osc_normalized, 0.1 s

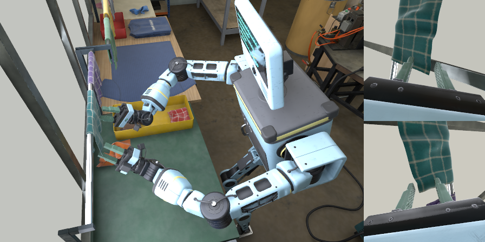R 722 -183 337, 81 22 55, -57 0 82, 45. L 720 1 323, 80 -29 53, 56 1 -83, 48. Base. Camera 564 574 1086, -16 -64 -75, -97 22 2

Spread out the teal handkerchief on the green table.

[0.007, 0.002, 0.014, 0.000, 0.000, 0.000, 0.25, 0.001, 0.003, 0.009, 0.007, -0.001, 0.000, 0.21, 0.000, 0.000, 0.000]
